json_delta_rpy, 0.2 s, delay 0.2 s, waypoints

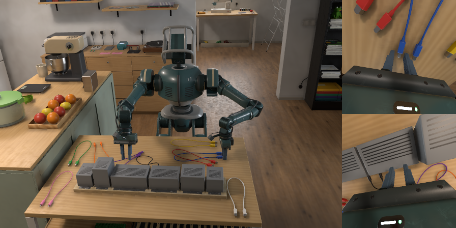R 682 -230 137, 25 0 -97, -7 -100 -2, 25. L 470 274 13, 1 0 -100, -100 -9 -1, 25. Base. Camera 1986 146 1020, -89 -10 -44, -9 100 -4

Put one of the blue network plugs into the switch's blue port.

{"right": {"rotation": {"roll": -0.4, "pitch": -0.5, "yaw": 0.2}}, "left": {"position": {"x": 0.0, "y": 0.0, "z": 0.6}, "grip": 0.00}, "base": {"forward": -0.1, "left": 0.2, "turn_left": 0.0}}
